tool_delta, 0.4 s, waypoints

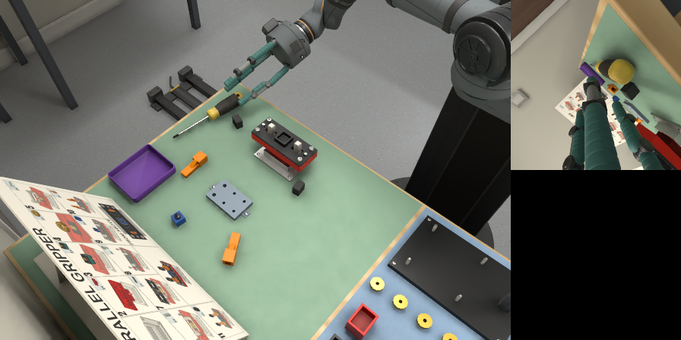R -74 739 752, -77 30 -56, 24 95 19, 52. Base. Camera 809, -3 82 57, 100 3 0

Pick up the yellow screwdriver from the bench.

R513527526500500500500 B500500500
